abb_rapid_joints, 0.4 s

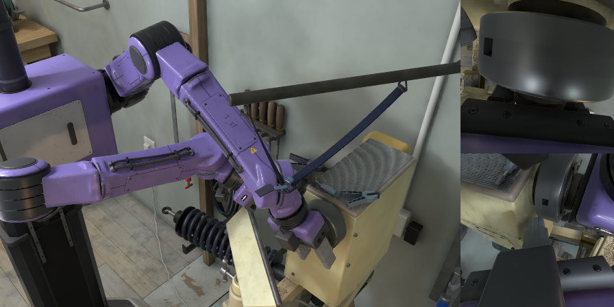R joints 100 -20 76 61 32 57 -119, 582 289 1121, 75 43 -50, 50 -87 0, 0. L joints 133 -10 -2 73 -5 -52 -54, 667 255 1080, 31 34 -89, 94 0 33, 48. Torso joints 823. Camera 946 -262 1739, -57 57 -59, 71 70 0
T_ROB_R: MoveAbsJ [99.6,-20.2,76.2,60.5,32.1,57.1,-118.6], vmax, fine, tool0;
T_ROB_R: g_MoveTo 0.0;
T_ROB_L: MoveAbsJ [132.6,-10.3,-2.3,73.1,-5.4,-52.1,-53.6], vmax, fine, tool0;
T_ROB_L: g_MoveTo 47.7;
Set_torso [822.8];

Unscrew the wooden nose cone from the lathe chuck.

T_ROB_R: MoveAbsJ [98.7,-21.0,76.4,57.4,33.4,55.5,-120.3], vmax, fine, tool0;
T_ROB_R: g_MoveTo 0.5;
T_ROB_L: MoveAbsJ [130.8,-10.0,-2.7,71.8,-5.7,-51.5,-53.7], vmax, fine, tool0;
T_ROB_L: g_MoveTo 37.7;
